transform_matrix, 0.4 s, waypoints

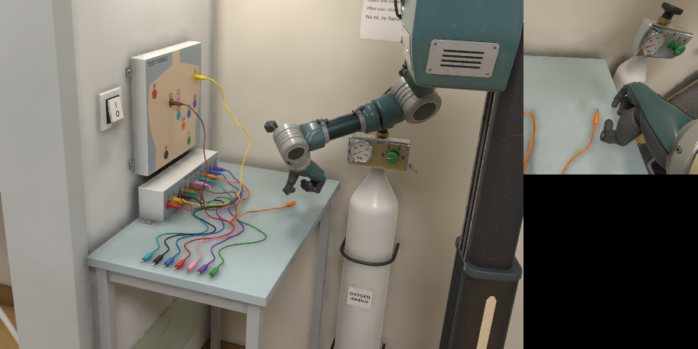R 295 -402 48, 24 -24 -94, -72 -69 0, 15, tips 17 25 106, 18 68 106, 6 44 74, -10 40 66, -21 39 60. Base. Camera 222 1074 656, 11 -93 -36, -99 -13 4
matrix: 0.651 -0.720 0.240 0.295 -0.678 -0.694 -0.243 -0.402 0.342 -0.004 -0.940 0.048; gripper: 0.015; thumb: 0.017 0.025 0.106; index: 0.018 0.068 0.106; middle: 0.006 0.044 0.074; ring: -0.010 0.040 0.066; little: -0.021 0.039 0.060
base: 0.000 0.000 0.000

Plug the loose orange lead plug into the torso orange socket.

matrix: 0.270 -0.958 0.097 0.308 -0.898 -0.287 -0.333 -0.410 0.347 0.003 -0.938 0.038; gripper: 0.016; thumb: 0.016 0.024 0.106; index: 0.017 0.069 0.108; ring: -0.010 0.040 0.065
